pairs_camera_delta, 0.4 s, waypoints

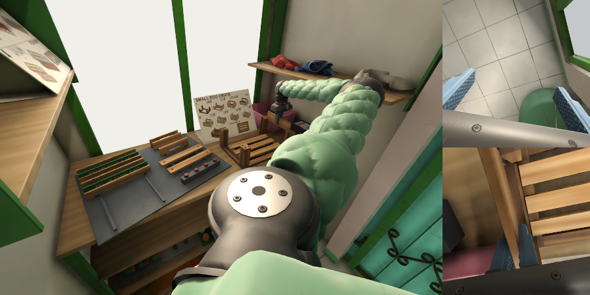R 354 -159 1145, 5 81 59, -87 32 -37, 8. L -531 733 6, -11 89 44, 7 -44 90, 110. Base. Head -72 34. Camera 660, 0 -83 -56

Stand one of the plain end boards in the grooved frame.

R: position x=+0 y=+43 z=+30 rotation rx=-1.6 ry=-1.4 rz=+2.0 grip=-8 | L: position x=+0 y=+0 z=+0
